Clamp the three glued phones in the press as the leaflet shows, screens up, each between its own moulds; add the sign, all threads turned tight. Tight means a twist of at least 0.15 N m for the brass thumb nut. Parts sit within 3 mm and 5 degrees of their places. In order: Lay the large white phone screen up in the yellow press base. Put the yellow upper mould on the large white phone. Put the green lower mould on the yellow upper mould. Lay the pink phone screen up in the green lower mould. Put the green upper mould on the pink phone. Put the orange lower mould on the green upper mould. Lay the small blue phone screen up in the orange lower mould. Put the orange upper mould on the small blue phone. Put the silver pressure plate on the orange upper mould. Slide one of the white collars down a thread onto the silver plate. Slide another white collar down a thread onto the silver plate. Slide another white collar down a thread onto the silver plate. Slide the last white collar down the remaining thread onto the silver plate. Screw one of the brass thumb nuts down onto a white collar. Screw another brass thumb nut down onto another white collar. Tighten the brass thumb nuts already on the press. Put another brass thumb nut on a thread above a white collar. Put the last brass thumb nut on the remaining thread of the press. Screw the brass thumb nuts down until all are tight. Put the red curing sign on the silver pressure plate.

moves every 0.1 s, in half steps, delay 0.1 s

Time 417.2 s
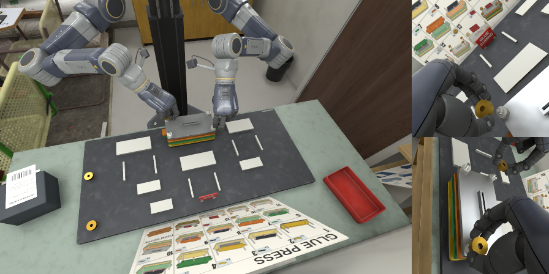C558 R472637358500600500596500474017t515530624i524560625m507564625r490543556l478542551e373607378 L517632348500600500495500600019t515472624i524439626m506436625r490457555l478458551e576609418

L483508508486500498500t503479493e499508506
L483510510488500498500
L491510507494500499500
L497512505
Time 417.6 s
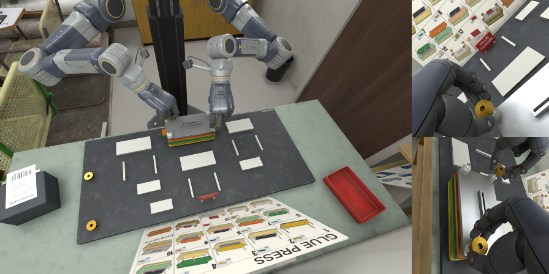C558 R472637358500600500596500474017t515530624i524560625m507564625r490543556l478542551e373607378 L514634349502600492495508600019t516471624i524439626m506437625r490457555l478458551e576610419

L498512502
hold
hold
hold
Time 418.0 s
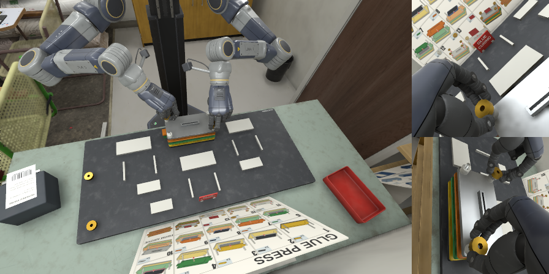C558 R472637358500600500596500474017t515530624i524560625m507564625r490543556l478542551e373607378 L514636349502600492495508600019t516471624i524439626m506436625r490457555l478458551e575612420

R500500502 L500502502
R500502502500506500500 L500504502498502500500
R500502502500540500500e508518503 L500502502498514500500
R500502502500576502500 L500500502500526500500
R498500502500594502500 L500500502500530500500
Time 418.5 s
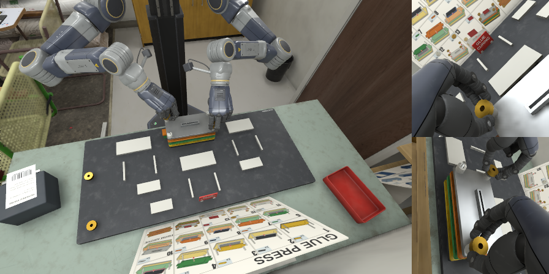C558 R472637358500600500592500461017t515530624i524560625m507565625r490543556l478542551e374609379 L514637349501600491499509600019t516471624i524439626m506436625r490457555l478458551e576612421

R498500502500598500500 L500500502500532500500
R498500502500578500500t501517494m499486494 L500500502500534500500e517490520
R496500503498538500500 L500500502500536500500t501480494
L498500502500536500500
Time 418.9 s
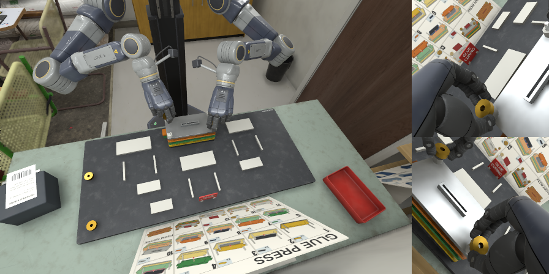C558 R472637357501600500549500413017t515531623i524561625m507565625r490543556l478542551e384612373 L514637349499600491524509597018t517471624i524439626m506437625r490457555l478458551e580611426

L498500502500536500500
L500500502500536500500
L500500502500536500500
L500500502500536500500
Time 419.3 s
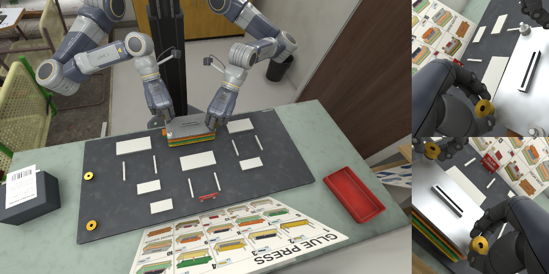C558 R472637357501600499545499411017t515531623i524561625m507565625r490543556l478542551e386612372 L514637349497600492550509586018t517471624i524439626m506437625r490457555l478458551e582610429

L500500502500536500500e504490497
R496500503502500502500 L500500502500528500500t500480494m500507498
hold
hold
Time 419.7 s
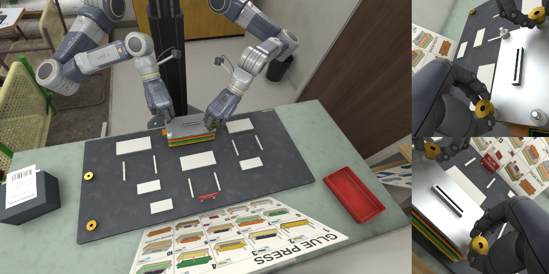C558 R472637357501600500545499411017t515531623i524561625m507565625r490543556l478542551e386612372 L514637349494600493570509571018t517471624i524438626m506437625r490457555l478458551e583608429

hold
Rt500509498i499497499m500493498 L498500502500500498500t500490497i499506498m500504499
R497498505t500501500i500499500m500499500 L498498502t500501500i500501500m500501500
Rt500499500i500501500m500501500 Lt500502500i500499500m500499500
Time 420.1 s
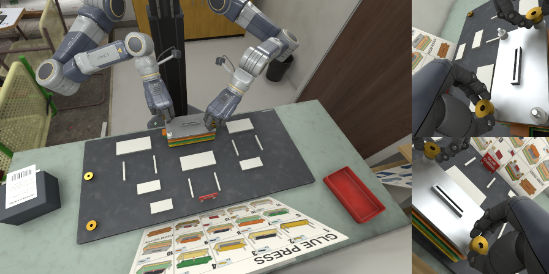C558 R472637357501600500545499411017t515531623i524561625m507565625r490543556l478542551e386612372 L514637349495600493570509570019t516471624i524438626m506436625r490457555l478458551e583608429

Rt500497500i500503500m500502500 Lt500502500i499497500m500497500
Rt500496500i500504500m500503500 Lt500503500i499496500m500496500
R496500503500492502500t500496500i500504500m500503500 Lt500504500i500492500m500495500r500501502l500501501
R498500502500454502500t500498500 L498496498t499502500i500494499r500502506l501502505
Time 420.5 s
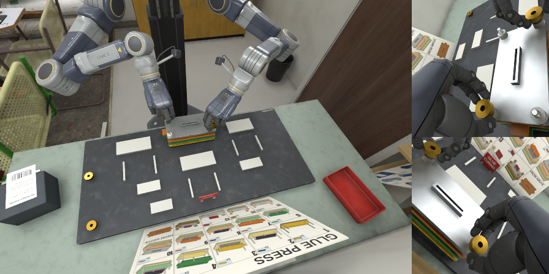C558 R472637358500600500545500411024t515528624i524565626m507569626r490543556l478542551e386612372 L514637349495600493570508570025t516474624i524435626m506433626r490457555l478458551e583608428

R500500502500416500500e432478534 L495494493i500497499m500498500r500501504l500501503
R498498500500404498500t500499500i500503499m500499499r500499502l500500502 L496494482r500503504l501502505
R496498501500406498500i500503500r500498506l501498505 L500498472i500501500r500502504l501501504
R501494496500430498500m500499500r500499504l501497505e482482504 L497498466t499497500
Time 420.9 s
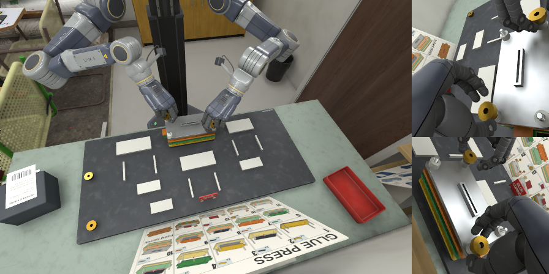C558 R472637358499600500583501444028t515526624i524568625m507571625r490543556l478542551e375608377 L514636347495600494571508570034t516479625i524429625m506430626r490459561l478460555e582607426

R507492491500466498500r500499506l501498505 L483498466t499494499
R514494500t500499501i499500500r500499505l500500503 L467500478t500492499r500500502l500500501
R525496517l500500502 L457498498t502492499l500500501
R533498520l500500502 L462498519t503493499
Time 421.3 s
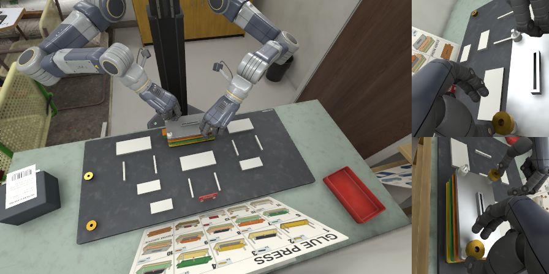C558 R473636357499600500597501474033t515521624i524570626m507570625r490540564l479539558e374605376 L511636340495600494570508570034t512479624i524430625m506430626r490461564l479461559e579606420

R540498509t501506499 L475500536t505497500r500499501e505502507
R537498487t501508499 L499500538t502501500e513504522
R526500468t499509499 L519500534t501503501e516506530
R507500461t497507499 L531502522t499504501
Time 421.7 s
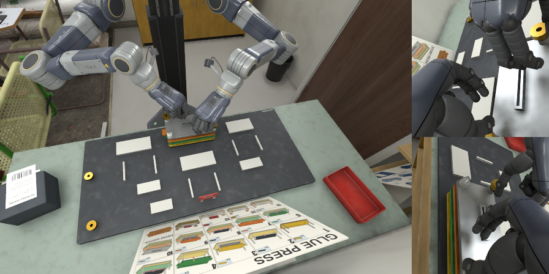C558 R480636358500600500597500474034t518521625i523570625m507570625r490540565l478539560e380605372 L506636346495600493571509570027t516472624i524430625m506430626r490460566l479461559e580606421

R483500464t495503499 L539502505t497507501
R469500480t498499500e474500516 L534500485t495507501
R461500497t498496501e471498520 L526498468t492506500
R466502517t499494501e471502522 L507498461t492500500
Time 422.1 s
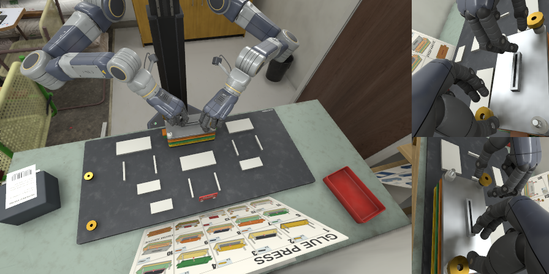C558 R478636351500600500596500474025t515530623i523570625m507570625r490540565l478539560e379604372 L513636348495600494570508571034t520479625i524430625m506430626r490460566l479461559e582607426

R476502534t501491501 L483498464t495496499
R494502543t503490502 L467498480t498496500
R514500544t507492502 L460498502t500496500
R533500532t509499501 L468498519t503497500
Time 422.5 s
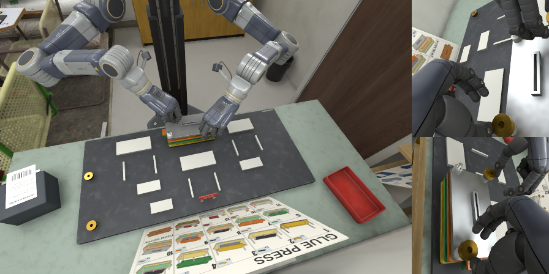C558 R474636355500600500596500474033t508521624i523570625m507570625r490540565l478539560e375605376 L511636340495600494571508570034t510479624i524430625m506430626r490460566l479461559e579606420

R542500512t508504500 L481500535t505499500e505502507
R539500489t505507499 L498502541t506501500e513504522
R524498470t501507499 L517502538t505504501e517508532
R505498465t497506499 L532502524t503506501e515508532
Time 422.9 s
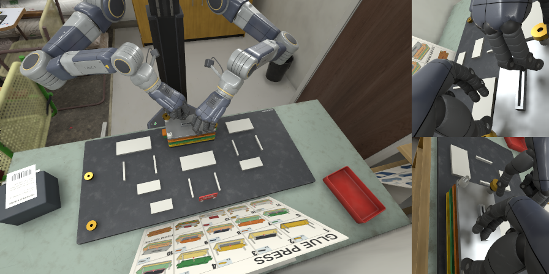C558 R481636358500600500596500474036t520519625i523570625m507570625r490540565l478539560e381605372 L506636346495600493571509570026t514471623i524430625m506430626r490460566l479461559e580606421

R483500466 L541502506t500508501e512504525
R468500476t493501500 L537502487t497508501e505500509
R459502496t492497501 L526500468t494506501e497496490
R462502515t493492502 L505500461t493501500e490492475
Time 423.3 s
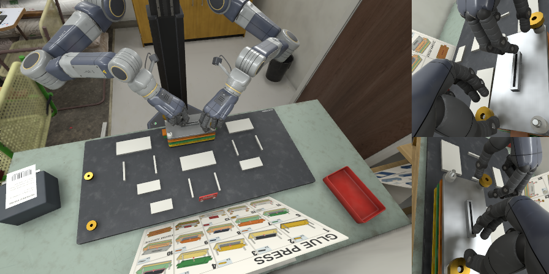C558 R479636351500600500596500473023t519532623i523570625m507570625r490540565l478539560e380604372 L513636348495600493570508571034t521479625i524430625m506430626r490460566l479461559e582607426

R472502534t496489502 L483498466t494496500
R490502544t501488502 L467498480t497494499
R512500545t506489502 L460498502t500494499
R531498532t509496501 L469498521t502495500
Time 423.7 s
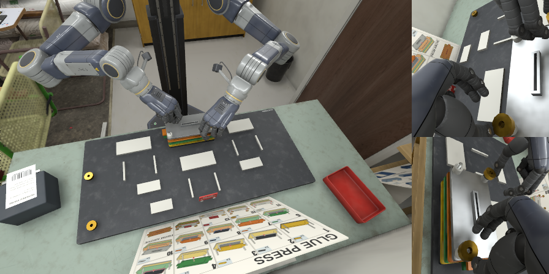C558 R474637355500600500596500473032t506523624i523570625m507570625r490540565l478539560e375606376 L511637340495600494571508570035t511480625i524430625m506430626r490460566l479461559e579606420

R542500512t509502500e531490474 L481500535t505497500
R539500490t507507500 L500502540t505500501
R526500472t503511499 L519502536t504502501
R505500463t498511499 L531502522t502505501
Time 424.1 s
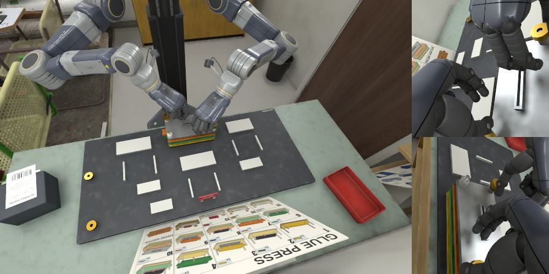C558 R480637358500600500596500474041t519514625i523570625m507570625r490540565l478539560e380604372 L506636346495600493571509570026t514471624i524430625m506430626r490460566l479461559e579606421

R483500464t495509499 L539502505t500507501
R468500476t493503500 L536502485t497508501e507496509
R459500496t492498500 L526500466t494506500e501490492
R462502515t493494501 L505498461t492501500
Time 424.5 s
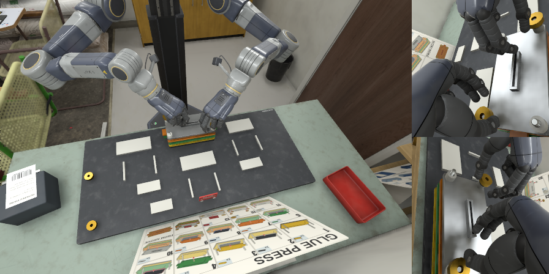C558 R479637351500600500596500473023t520532623i523570625m507570625r490540565l478539560e380605372 L513637348495600494570508571033t521478625i524430625m506430626r490460566l479461559e582607426

R472502534t496489502 L483496464t494496499
R490502544t500488502 L467496480t497494499
R510502545t506487503 L460496500t500494499
R531502536t510493502 L466498519t502496500
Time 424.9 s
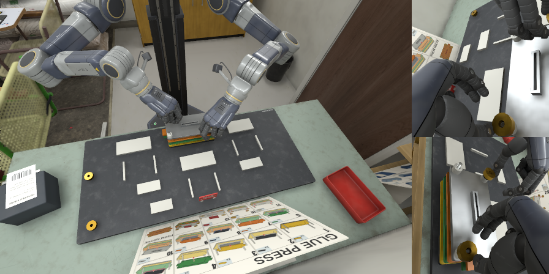C558 R474637355500600499596500473029t505526623i523570625m507570625r490540565l478539560e375606376 L511637340495600494571508570034t512479624i524430625m506430626r490460566l479461559e579606420

R542500514t511501501e533492473 L479500535t505497500
R539498490t508507500 L501502538t504500500
R526500470t504510499 L519502536t503502501
R507500463t499511499 L531502522t502504501e519502532
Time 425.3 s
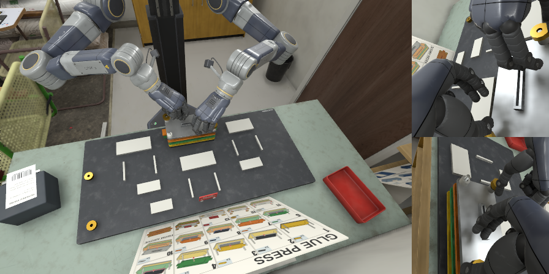C558 R480637358500600500596501474041t519514625i523570625m507570625r490540565l478539560e380605372 L506636346495600493571509570026t514472623i524430625m506430626r490460566l479461559e579607421

R485500464t495508499 L539502505t500507501
R466500476t493503500 L536500495t497507501
R459500496t492499500 L524498499t494506501
R462502515t493493501 L510500503t494502500
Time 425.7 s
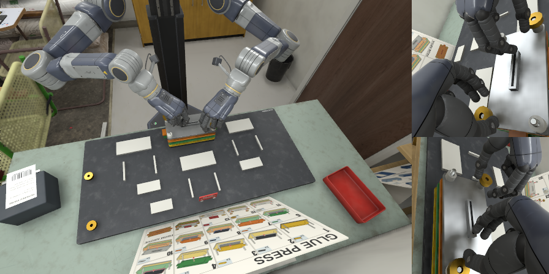C558 R479637351500600500596500473023t520532623i523570625m507570625r490540565l478539560e380605372 L513637349495600493570508571032t520477624i524430625m506430626r490460566l479461559e582607427

R473500536t496489502 L503504506t497499500
R481500539t500487502e482500515 L499506506500478502500t500498500e491528507
R488502528t505488502 L499502504503438504500t501498500e465570507
R492502515t508494501 L498498502505410505500t501498500e433600495
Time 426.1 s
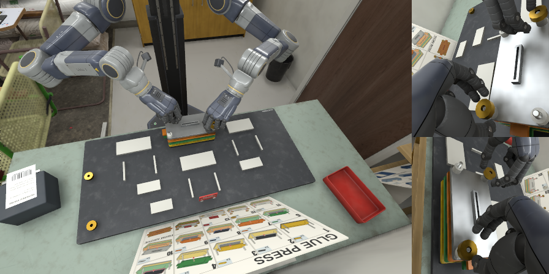C558 R473637355500600500596500474030t507525623i523570625m507570625r490540565l478539560e374606376 L514638349495600493565508575033t514478625i524430625m506430626r490460566l479461559e582610429

R495504507t504500501 L500498500505396507500e424582476
R496504501500484500500t502503500r500500501 L502500500505408505500
R496502501500448500500t500504500 L500498500500448502500
R498500502500424500500 L500498500
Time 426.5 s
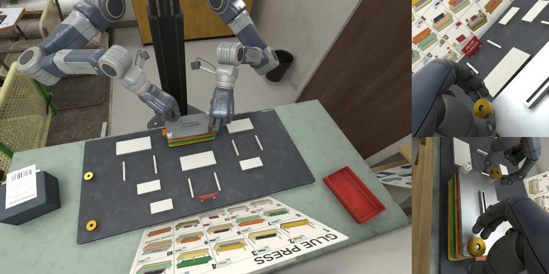C558 R472638357500600500598500478034t515521625i523570625m507570625r490540565l478539560e373606378 L514638349494600493502507600031t515476625i524430625m506430626r490460566l479461559e569626426

R503498504500446500500
hold
R500498502500498500500
hold
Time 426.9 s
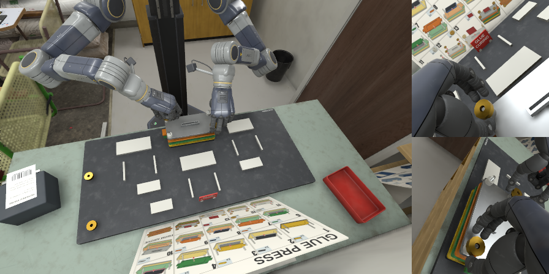C558 R472638357500600500599500515031t515524625i523570625m507570625r490540566l479539560e376606375 L515638349495600493494507600031t515476625i524430625m506430626r490460566l479461559e568626425

hold
hold
R500502502 L500500502500544498500
R498504502 L500500502497588494500
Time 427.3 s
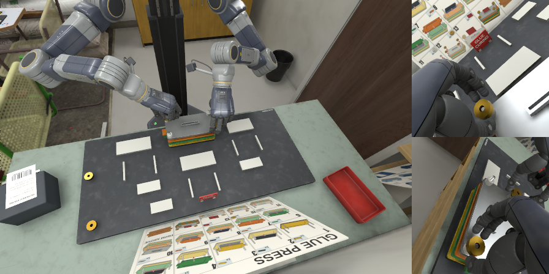C558 R472638357500600500599500515031t515524625i523570625m507570625r490540566l479539560e376606375 L514638349495600493495507600031t515476625i524430625m506430626r490460566l479461559e568626425

L503498504493602493500
L500496502493602493500
L498490498495570497500
L495486495498528500500
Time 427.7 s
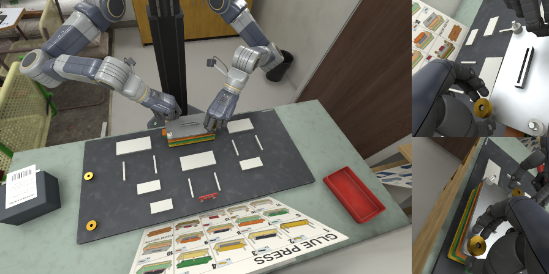C558 R472638357500600500599500515031t515524625i523570625m507570625r490540566l479539560e376606375 L514638349496600494561508579031t515476625i524430625m506430626r490460566l479461559e574622429

L498490484
L502494469e499484476
L493498463e494482469
L477500467t499494499e487488467
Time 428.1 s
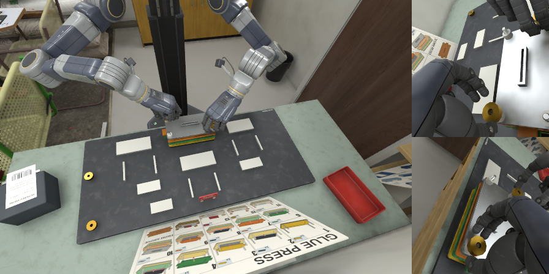C558 R472638357500600500599500515031t515524625i523570625m507570625r490540566l479539560e376606375 L514636345495600494570508570035t516481625i524430625m506430626r490460566l479461559e575618425

L463498483t501493499e486494476
L458498504t502493499
L465500525t503496499
L479500539t504499499
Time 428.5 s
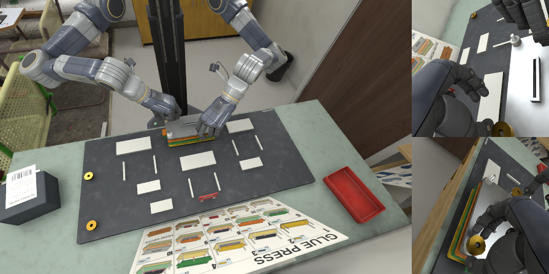C558 R472638356500600500599500515031t515524625i523570625m507570625r490540566l479539560e376606375 L508636340495600493571508570029t513474624i524430625m506430626r490460566l479461559e572616419

L504500540t501502500
L523500533t500503501
L535500517t499505502
L540500498t497507502
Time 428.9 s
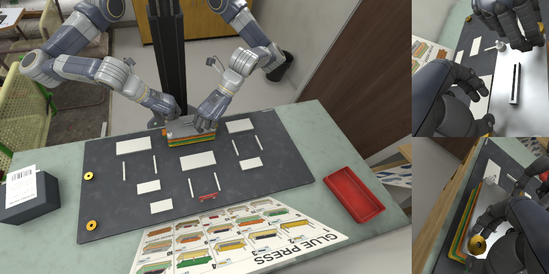C558 R471638357500600500599500515031t515524625i523570625m507570625r490540566l479539560e376606375 L507636348495600493571509570026t517471623i524430625m506430626r490460566l479461559e573619424

L535502479t495507501
L523500462t492504500
L500500460t492499499e496482472
L479500467t495495499
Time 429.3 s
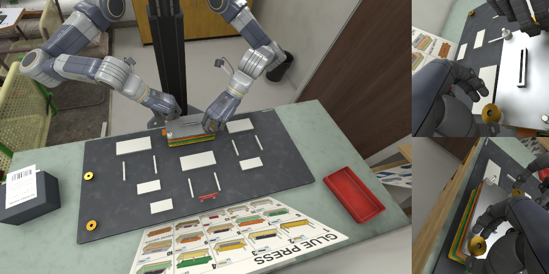C558 R472638357500600500599500515031t515524625i523570625m507570625r490540566l479539560e376606375 L514637345495600494570508571037t516483625i524430625m506430626r490460566l479461559e574619425

L466498485t499495499
L460496506t501495500
L469498525t503497500
L481500539t505499500
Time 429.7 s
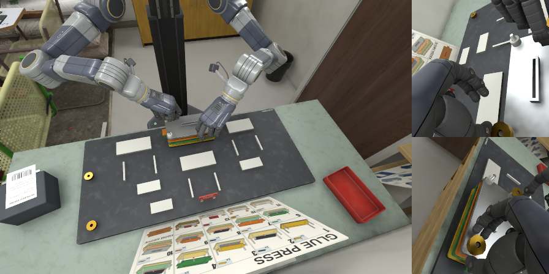C558 R472638356500600500599500515031t515524625i523570625m507570625r490540566l479539560e376606375 L508636341495600493570508570031t509476624i524430625m506430626r490460566l479461559e572616419

L502502540t505502501
L523502535t505505501
L537502519t503508502
L542500500t500509501e515496518
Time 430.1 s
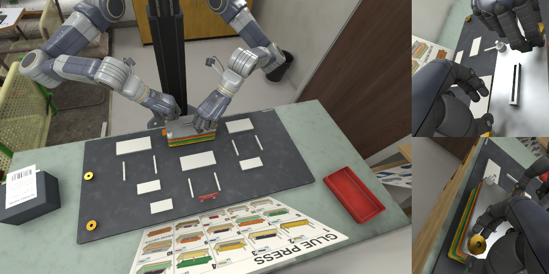C558 R471638357500600500599500515031t515524625i523570625m507570625r490540566l479539560e376606375 L507637348495600493571508570024t517470623i524430625m506430626r490460566l479461559e573619424

L537500479t497509501
L525500462t493506501
L502500459t491501500
L481500464t492495499
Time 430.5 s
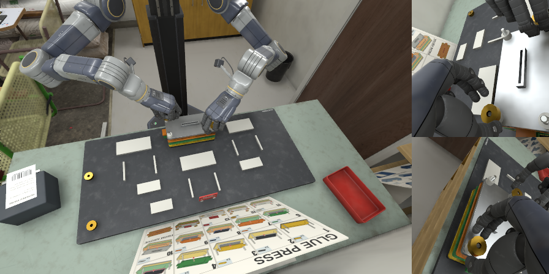C558 R472638357500600500599500515031t515524625i523570625m507570625r490540566l479539560e376606375 L514637345495600494570508571039t521485625i524430625m506430626r490460566l479461559e575618425

L465498483t497493499
L458496504498500500500t500493499
L461496528t503493500
L470500543t506496500
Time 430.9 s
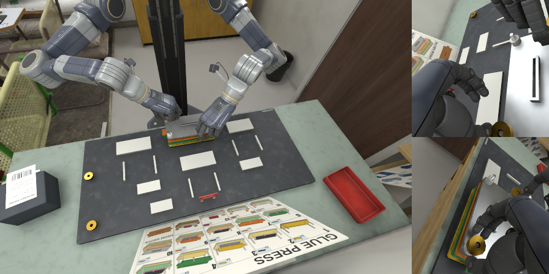C558 R472638356500600500599500515031t515524625i523570625m507570625r490540566l479539560e376606375 L508637340495600493571508570033t508478624i524430625m506430626r490460566l479461559e572617419

L496500547t506500501e512510525
L526500543t503502500e519508538
L545500522t501502500
L548500497
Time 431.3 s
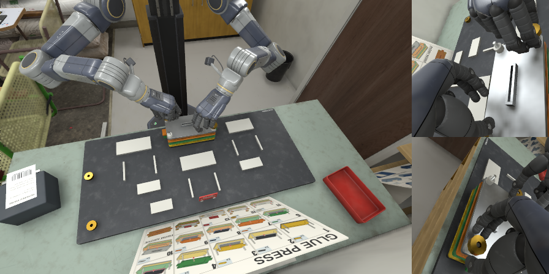C558 R471638357500600500599500515031t515524625i523570625m507570625r490540566l479539560e376606375 L507637349495600493570509570029t515474624i524430625m506430626r490460566l479461559e574619425

L533502491
L514506496500498500500
L502506502502466502500
L500502502505426503500
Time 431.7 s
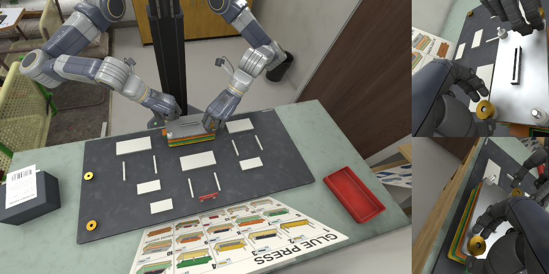C558 R472638357500600500599500515031t515524625i523570625m507570625r490540566l479539560e376606375 L514638349494600493570509571031t515476624i524430625m506430626r490460566l479461559e575620428

L498498502505404505500
L498498502505398507500
L498498500503420506500e471508466
L498498500500462502500
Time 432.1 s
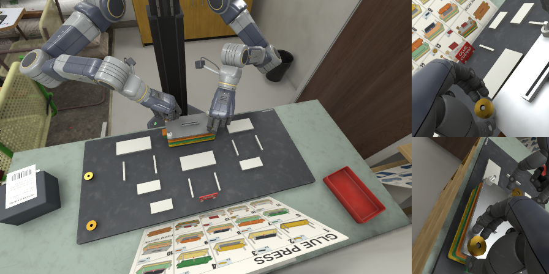C558 R472638357500600500599500515031t515524625i523570625m507570625r490540566l479539560e376606375 L515638349494600494512507599031t515476624i524430625m506430626r490460566l479461559e571625427

L500498502500490500500
hold
hold
hold
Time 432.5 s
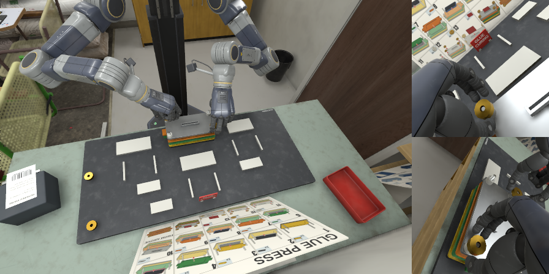C558 R472638357500600500599500515031t515524625i523570625m507570625r490540566l479539560e376606375 L514638349494600493494507600031t515476624i524430625m506430626r490460566l479461559e569625425

hold
L498500502
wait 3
L500500502497544496500
R502498502 L500500502495588493500
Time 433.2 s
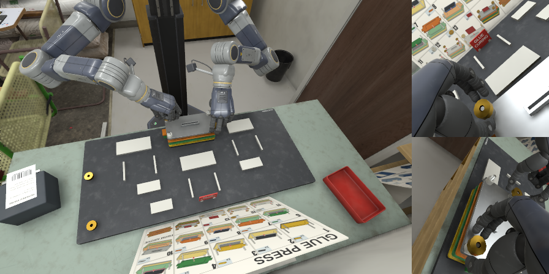C558 R472638357500600500599500515031t515524625i523570625m507570625r490540566l479539560e376606375 L514638349494600493495507600031t515476624i524430625m506430626r490460566l479461559e569625424

L502498502493600493500
L502496502493600495500
L500492498495570497500
L495486495498530500500
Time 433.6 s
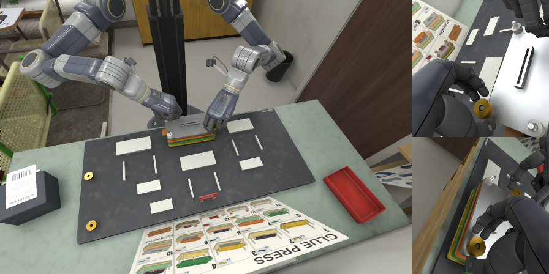C558 R472638357500600500599500515031t515524625i523570625m507570625r490540566l479539560e377606375 L514638349495600494561508579031t515476624i524430625m506430626r490460566l479461559e576620429

L496488484
L502494469
L495498462t499497500e494484471
L481500464t498493499e491484467
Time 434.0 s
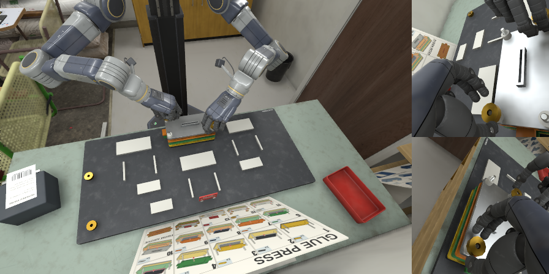C558 R472638357500600500599500515031t515524625i523570625m507570625r490540566l479539560e377606375 L514637346495600494571508570037t517482625i524430625m506430626r490460566l479461559e575617425

L465500483t500493499
L458498502t502493499
L465498523
L481500537t503498501
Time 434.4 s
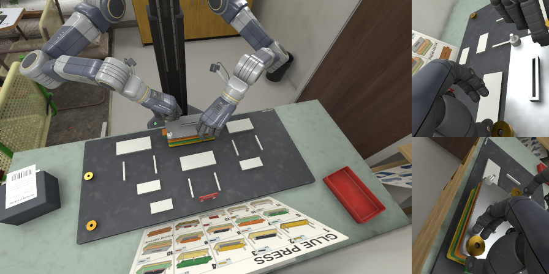C558 R472638356500600500599500515031t515523625i523570625m507570625r490540566l479539560e377606375 L508637341494600494571508570029t513474624i524430625m506430626r490460566l479461559e573615419

L501500538t502501501
L519502534t501503501
L535500521t500505501
L547500507t498508501
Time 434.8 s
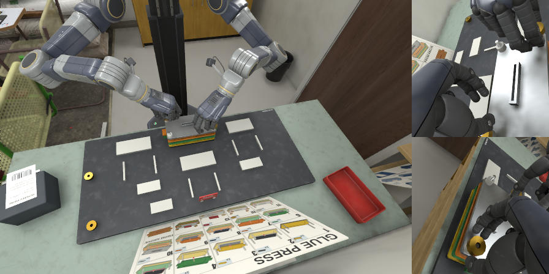C558 R472638357500600500599500515031t515523625i523570625m507570625r490540566l479539560e376606375 L507637348494600493571509570024t518470624i524430625m506430626r490460566l479461559e574618424

L538502501t496507500
L522506499500498500500t493506500
L504506501502468502500t497501500e485524510
L498504502505426503500t499499500
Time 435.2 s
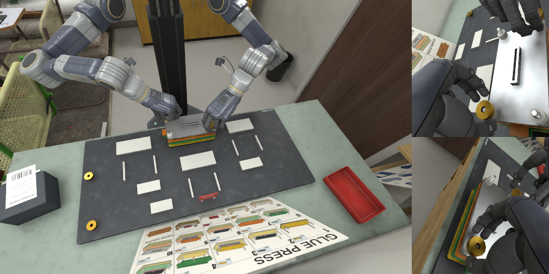C558 R472638357500600500599500515031t515523625i523570625m507570625r490540566l479539560e377606375 L514638349494600493570509571033t515478624i524430625m506430626r490460566l479461559e576619428

L496498503505404505500t500498500
L498496502505396505500t501498500
L500496500503418506500
L500498500498460502500
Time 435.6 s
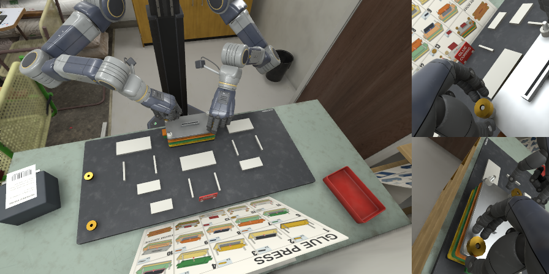C558 R472638357500600500599500515031t515523625i523570625m507570625r490540566l479539560e376606375 L514638349495600494512506599032t515477625i524430625m506430626r490460566l479461559e570626427

hold
hold
hold
L498500502499548496500
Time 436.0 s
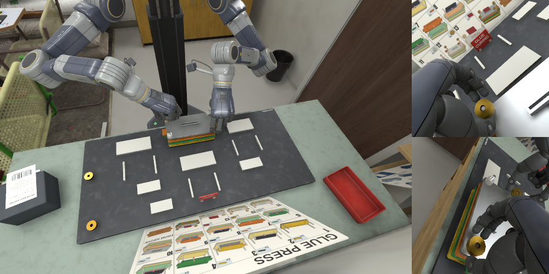C558 R472638357500600500599500515031t515523625i523570625m507570625r490540566l479539560e377606375 L514638349495600493494507600031t515476625i524430625m506430626r490460566l479461559e568627425

R498498502 L498500500497592492500
L502498502493606493500
L502496502493600495500
L500490498496564499500
